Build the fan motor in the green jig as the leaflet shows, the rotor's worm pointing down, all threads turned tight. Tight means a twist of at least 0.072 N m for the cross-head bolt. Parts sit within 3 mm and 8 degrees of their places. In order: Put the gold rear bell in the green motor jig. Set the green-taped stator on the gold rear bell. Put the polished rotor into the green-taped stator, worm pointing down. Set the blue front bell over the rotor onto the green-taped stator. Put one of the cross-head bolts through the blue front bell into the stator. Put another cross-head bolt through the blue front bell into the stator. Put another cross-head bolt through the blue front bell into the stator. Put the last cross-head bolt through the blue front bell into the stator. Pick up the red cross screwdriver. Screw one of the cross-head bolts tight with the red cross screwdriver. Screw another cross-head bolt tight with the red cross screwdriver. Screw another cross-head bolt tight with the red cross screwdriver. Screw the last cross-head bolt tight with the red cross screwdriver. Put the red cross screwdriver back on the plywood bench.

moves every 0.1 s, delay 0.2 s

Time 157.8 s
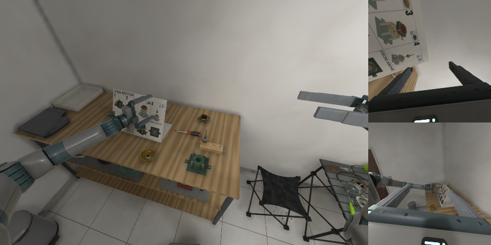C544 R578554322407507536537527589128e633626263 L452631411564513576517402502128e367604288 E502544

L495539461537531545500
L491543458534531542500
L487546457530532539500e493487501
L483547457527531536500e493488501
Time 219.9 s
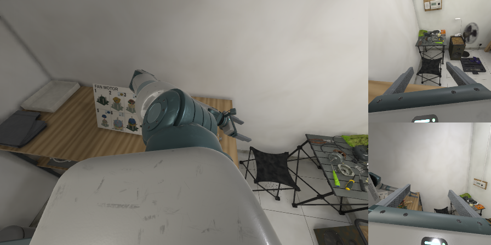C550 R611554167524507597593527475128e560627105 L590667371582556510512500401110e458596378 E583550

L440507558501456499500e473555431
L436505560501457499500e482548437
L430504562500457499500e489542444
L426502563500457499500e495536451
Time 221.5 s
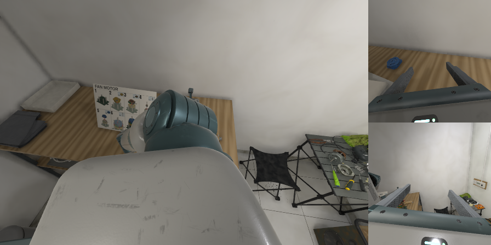C550 R611555167524507597593527475128e560627105 L499669439475554580596500529110e447635335 E583550

L409505530501459501500
L415509527501462501500
L422513524501467501500
L431518521501472500500
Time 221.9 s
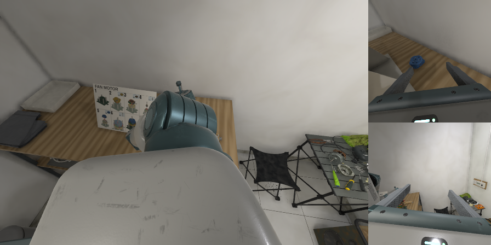C550 R611555167524507597593527475128e560627105 L467671450440554559570500571110e458635344 E583550

L444523518501480500500
L458525515501487500500
L472524512
L483519509500497500500
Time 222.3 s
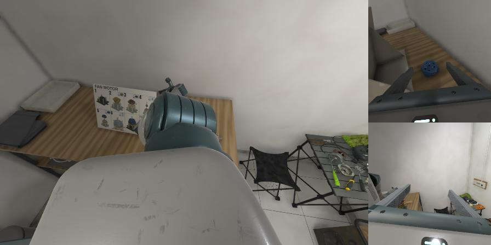C550 R611555167524507597593527475128e560627105 L446677456425553540547500588110e464632352 E583550

L492511506
hold
hold
hold
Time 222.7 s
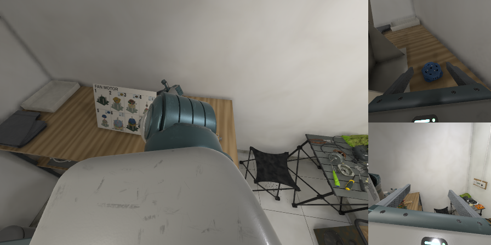C550 R611555167524507597593527475128e560627105 L440682459423553536543500590110e466631355 E583550

hold
L497505502
L493511504
L488521508501501499500
L483528510
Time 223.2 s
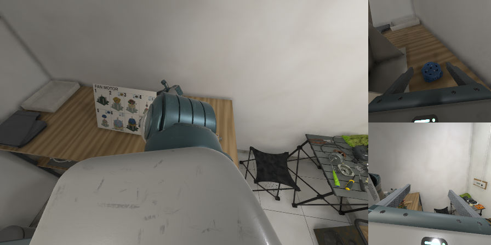C550 R611555167524507597593527475128e560627105 L440683459424553536543500590110e467631356 E583550

L482531510
L482529508
L485523506
L489517505
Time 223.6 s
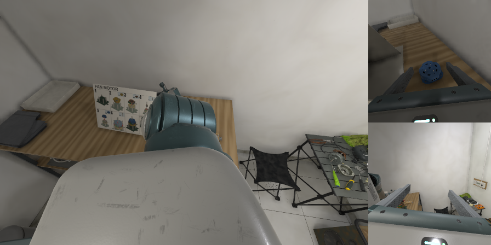C550 R611555167524507597593527475128e560627105 L436690462424553537544500590110e469630358 E583550

L493510502
hold
hold
hold
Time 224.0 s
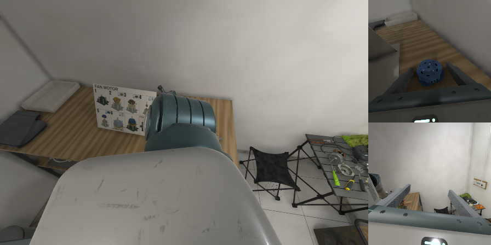C550 R611555167524507597593527475128e560627105 L432697464424553537544499590110e472628361 E583550

hold
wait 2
L499499500500500500460
L499499500500500500460
L499499500500500500460
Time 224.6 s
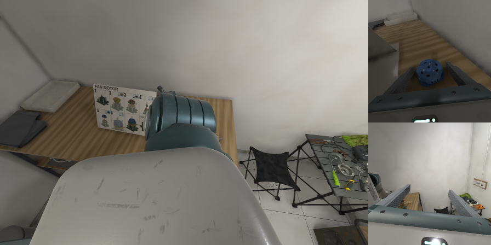C550 R611555167524507597593527475128e560627105 L432697464424554537544499590105e472628361 E583550

L499499499500500500490
L502495498500500500490
L507488495500500500490
L517479491500502500500
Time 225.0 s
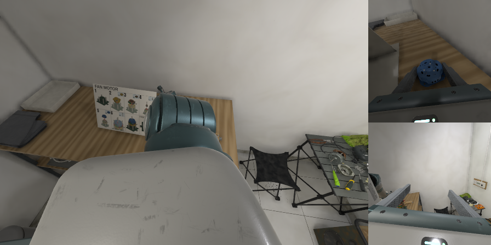C550 R611555167524507597593527475128e560627105 L432697464424554537544499590082e473628361 E583550

L530470484500505500500e479516472
L544466477500511500500e474521461
L558466470500518500500e469523452
L569470465500525500500
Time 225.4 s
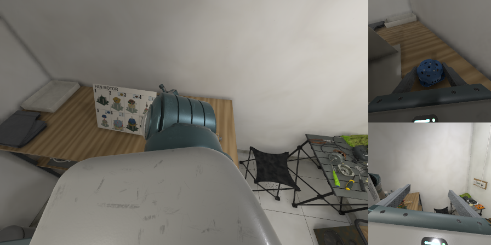C550 R611555167524507597593527475128e560627105 L438692461426554539546500589082e469630357 E583550

L578476462500530501500
L584481460500534501500
L588486459500537500500
L590489459500539500500
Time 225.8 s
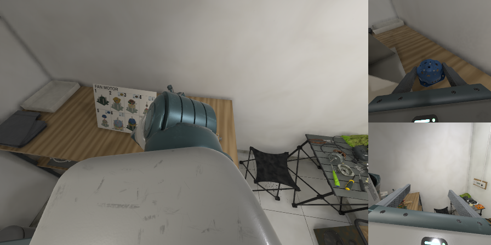C550 R611555167524507597593527475128e560627105 L458683452437554557567500574082e459637343 E583550

L592491460500540499500
L594492461500541499500e474494479
L596493461500541499500
L597493462500541500500
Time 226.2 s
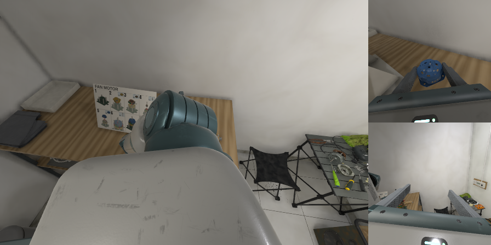C550 R611555167524507597593527475128e560627105 L489679439468553578592500538082e447637330 E583550

L598493462500541500500
L598493462500541500500
L599492461499541499500e491481523
L597491458499541499500e495479530
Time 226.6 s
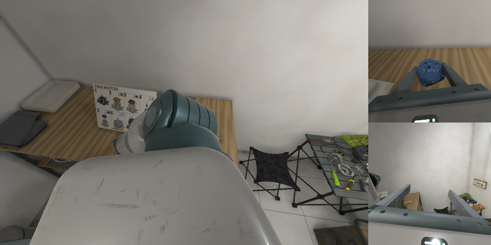C550 R611555167524507597593527475128e560627105 L518676428502553585600500498082e442633330 E583550

L596488456499542499500e499477536
L593486451500542500500e502473543
L590484447500541500500e507470548
L586482442500540500500e512468552
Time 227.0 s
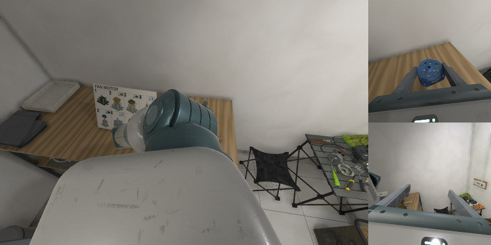C550 R611555167524507597593527475128e560627105 L543674417532553578592500462082e441629337 E583550

L582479438499539500500e517466554
L577477433499539500500
L573475429499538500500
L569473427499536500500
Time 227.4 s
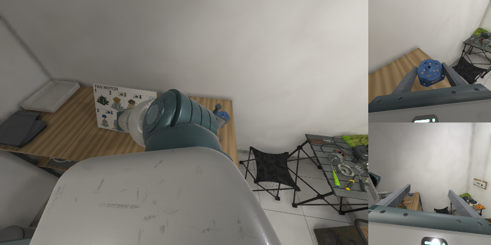C550 R611555167524507597593527475128e560627105 L572667398563554556566500425082e446618355 E583550

L567472425499533500500e544470552
L565472425500531500500
L564472426500528500500
L562472428500525500500
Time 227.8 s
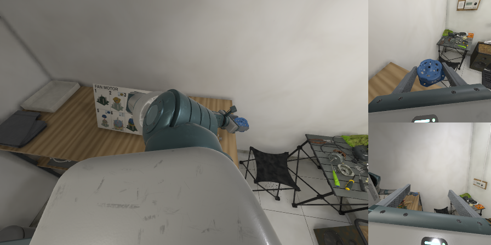C550 R611555167524507597593527475128e560627105 L590661378577554534540500408082e454611367 E583550

L559473435500520500500e567494528
L554476443500516500500e563504517
L547480454500511500500e556511508
L540484464500508500500
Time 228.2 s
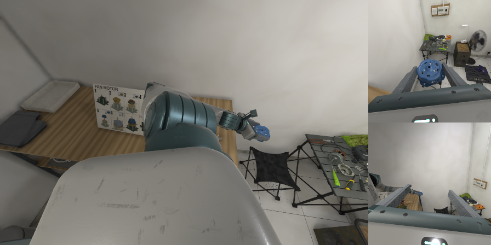C550 R611555167524507597593527475128e559627105 L609653357583554514517500401082e472607378 E583550

L530488474
L521492483
L512495490
hold
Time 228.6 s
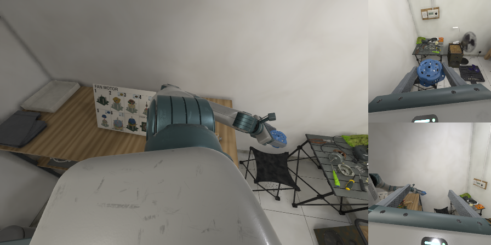C550 R611555167524507597593527475128e559627105 L622648346584554507508500400082e489611379 E583550

hold
L500498499499500499500
hold
hold
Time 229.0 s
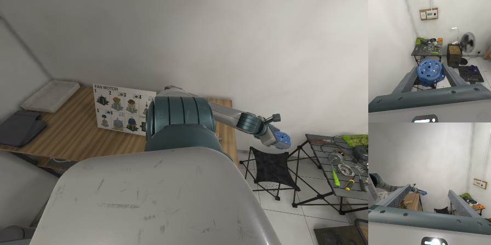C550 R611555167524507597593527475128e559627105 L623648344584554507508500400082e491612379 E583550

hold
B500500501
B500499507
B501497516
B501494527
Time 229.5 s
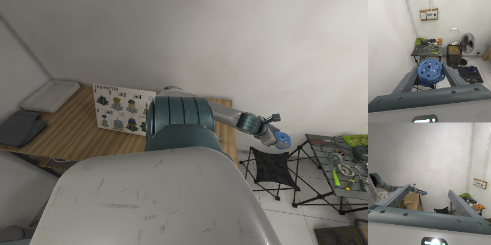C550 R611555167524507597593527475128e560627105 L623648345584554507508500400082e490612379 E583550

B502492536
B502491545
B503490553
B503488561
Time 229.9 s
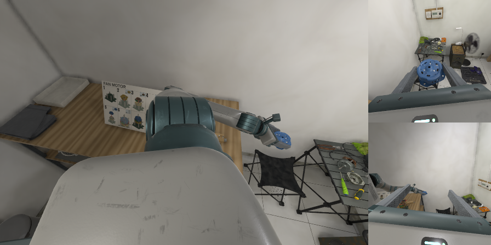C550 R612555168522507597593527477128e561627105 L622648346584554508510499400082e489612378 E583550

B503487568
B504486574
B504485579
B504483583
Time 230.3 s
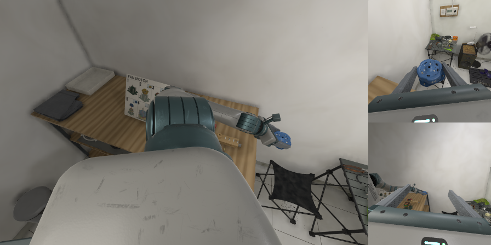C550 R607554170521507598594527478128e557626106 L615647348584554509511499401082e482611378 E583550

B504483585
B505483586
B505484587
B505484586
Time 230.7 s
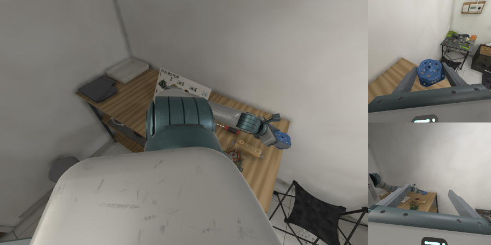C550 R610553172518507598594527481128e566625109 L612646350584554512514499401082e473611376 E583550

B504484583
B504484579
B504485575
L498498500501500500500 B504486569
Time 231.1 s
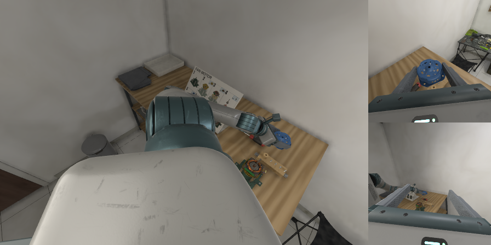C550 R608553171520507598594527478128e558625107 L615646349584554509511499401082e481611379 E583550

L499499500 B503488563
B502490555
B502491547
B502492537
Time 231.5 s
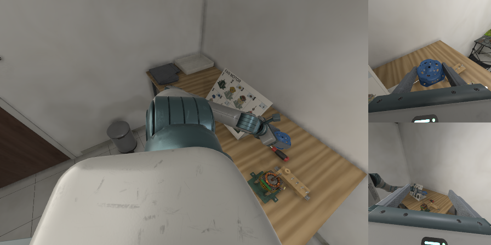C550 R609550171521507598594527478128e559621108 L617643349584554509511500401082e484607380 E583550

B501494528
B501497518
B500499509
hold
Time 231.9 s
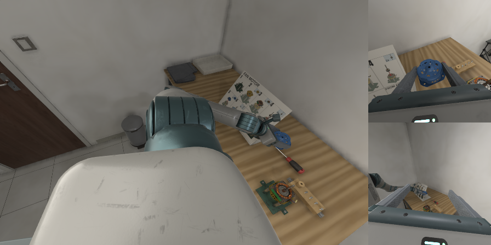C549 R605549169523507597593527476128e554620107 L615642347584554508509500400082e482606380 E583550

hold
hold
hold
hold
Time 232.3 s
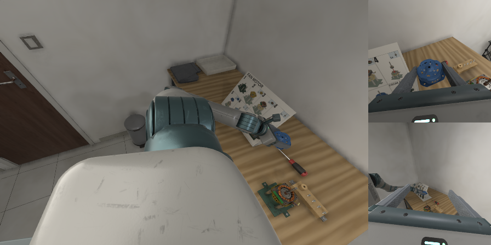C549 R604549168524507597593527475128e552620106 L617642345584554507508500400082e485606380 E583550

E494500
E475500
E445500
E410501
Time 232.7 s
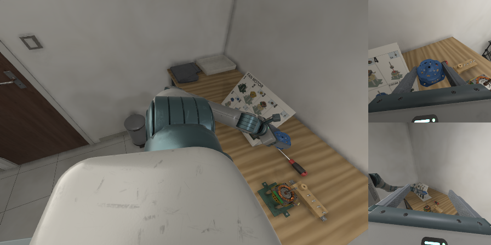C549 R604549168524507597593527475128e552620106 L617642345584554507508500400082e485606380 E583550

E379501
E358501
E348501
E351501
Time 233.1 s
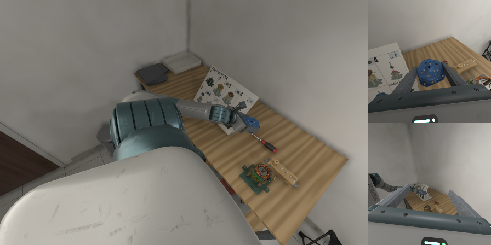C550 R618553193502507600596527496128e582625122 L592646369580554525530500405082e455611374 E566550

E366501
E392501
E427501
hold
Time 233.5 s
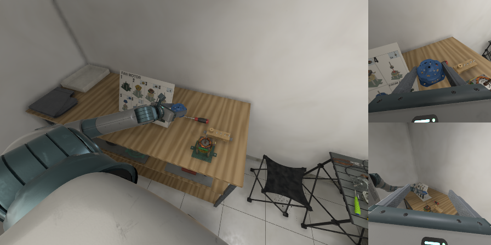C550 R618552271443507582580527553128e630624192 L493645398550554568580500440082e380609322 E531550

hold
hold
hold
hold
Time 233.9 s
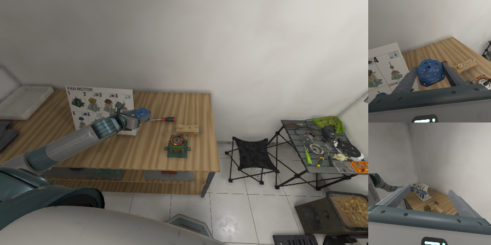C551 R597552298421507561561527575128e632624225 L440645382528554579594500466082e354610276 E516551

hold
L501499498
L508500497500501500500
L518502496500504500500
L531507502500509500500
L542514511500514500500
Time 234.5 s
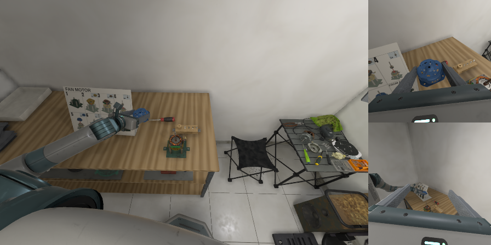C551 R596552299421507561560527575128e632624227 L439646381528554580594500467082e354611275 E516551

L551519521500515499500
L557522526500512499500e537528535
L561515515500506499500e549541527
L564504499500500499500
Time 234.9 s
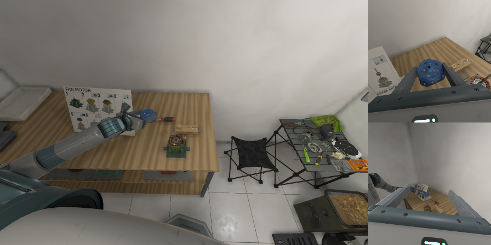C551 R596552299421507561560527575128e632624227 L451650385537554576590500456082e361615283 E516551

L559489477500495500500
L552478460500493500500
L542472448500492500500
L535470443500491499500e546538487
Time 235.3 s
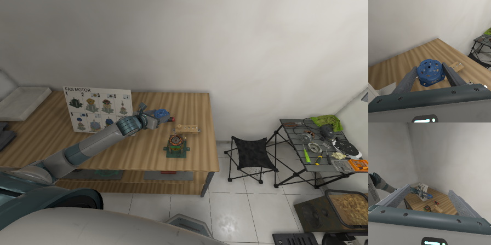C551 R596552299421507561560527575128e632624226 L468652385539554575589499454082e372625286 E516551

L530475440500491499500e547538481
L526483441500492499500e547537476
L520499450500494500500
L514513463500495500500
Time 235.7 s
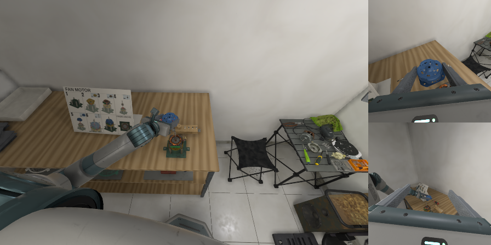C551 R596552299421507561560527575128e632624227 L481644368532554578593499463082e389640281 E516551

L507521478
L503521489
L500515495
hold
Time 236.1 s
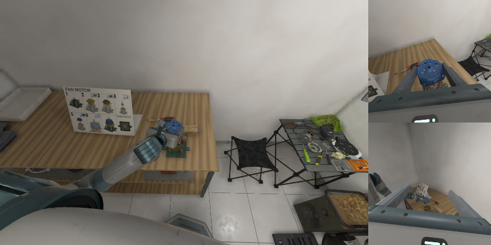C551 R596552299421507561560527575128e631624227 L485647357527554580595500468082e395646273 E516551

hold
hold
hold
hold
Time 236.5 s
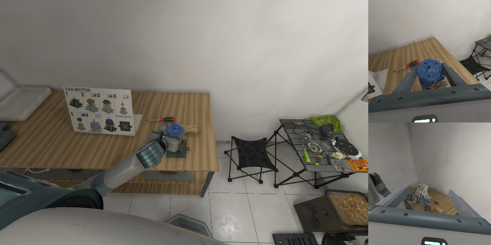C551 R596552299421507561560527575128e632624227 L486650356527554580595499468082e395646272 E516551

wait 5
L498499500
hold
hold
L498499499
hold
hold
L499500499
L499502500
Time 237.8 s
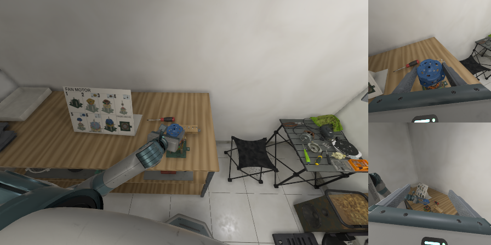C551 R596552299421507561560527575128e632624227 L485650356527554580595499468082e394646272 E516551

L499505500500501500500
L499506500
L499507500
L499507499
L499507499
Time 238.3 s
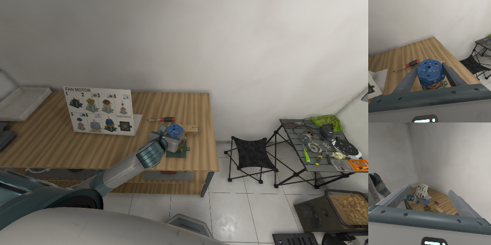C551 R596552299421507561560527575128e632624227 L485651356528554579594499467082e393645272 E516551

L499507499
L499507499
L499508499
L499507499
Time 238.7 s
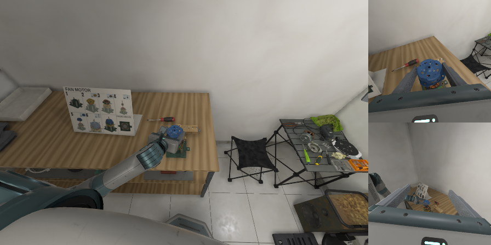C551 R596552299421507561560527575128e632624227 L485653356528554579594499467082e393645271 E516551

L499507499
L499507499
L499508499
L499508500
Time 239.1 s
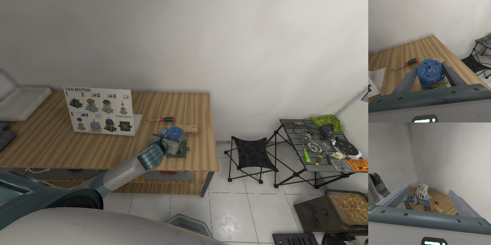C551 R596552299421507561560527575128e632624227 L485656356528554579594499467082e392645270 E516551

L499507500
L499507499
L499507499
L499508499
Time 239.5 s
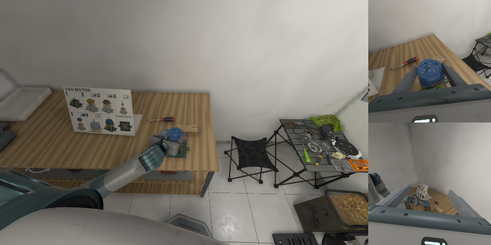C551 R596552299421507561560527575128e632624227 L485658356528554579594499467082e392645269 E516551

L499508499
L499507499
L499507499
L499507499
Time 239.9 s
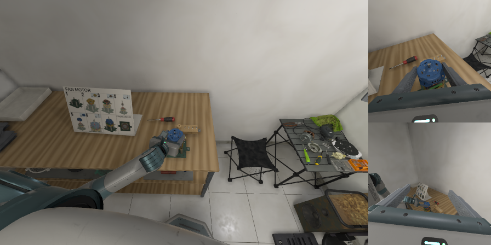C551 R596552299421507561560527575128e632624227 L485661356528554579594499467082e392645268 E516551

L499507499
L499507499
L498508499
L499508499
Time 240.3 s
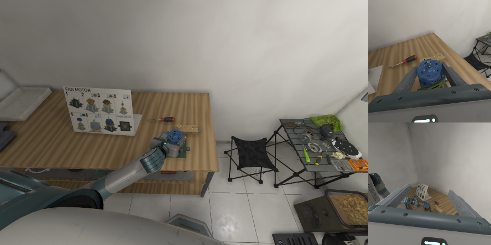C551 R596552299421507561560527575128e632624227 L485663356528554579594499467082e392646267 E516551

L499508499
L499508499
L499508499
L498507499
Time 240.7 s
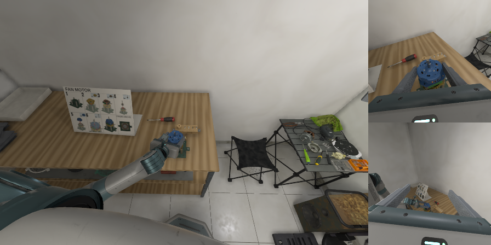C551 R596552299421507561560527575128e632624227 L485666356528554579594499467082e391646266 E516551

L499507499
L499506499
hold
hold
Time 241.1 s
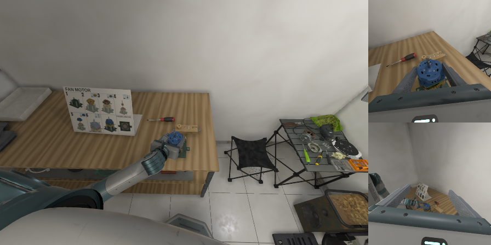C551 R596552299421507561560527575128e632624227 L485668356528554580594499467082e391646265 E516551

hold
hold
hold
L499499499500500500528
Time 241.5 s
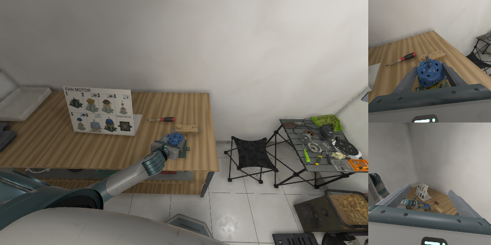C551 R596552299421507561560527575128e632624227 L485669356528554579594499467082e391646265 E516551

hold
hold
hold
L498497499
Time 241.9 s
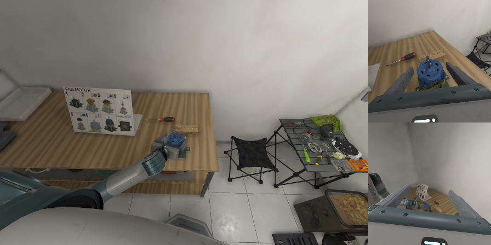C551 R596552299421507561560527575128e632624227 L485669356528554579594499467110e391646265 E516551

L497491495
L495482490
L494471486501499499500
L496466491503498499500
L502472514505495499500
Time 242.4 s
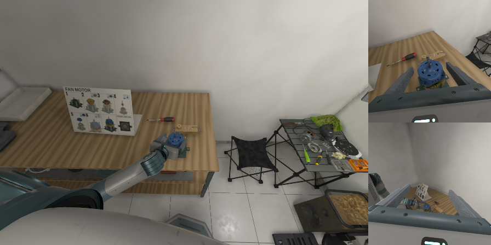C551 R596552299421507561560527575128e632624227 L485665354528554579594499467110e390645265 E516551

L508482534507492498500
L510493539506491498500
L507497524504493499500e528511505
L498491495500499500500e505503496
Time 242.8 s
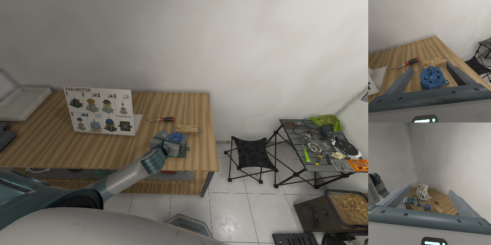C551 R602553305419507559558527577128e639625234 L490660363523550584597499474110e400648268 E516551

L490484470497504501500e485495491
L486479458495507501500
L487480459495507501500
L490483469496506501500
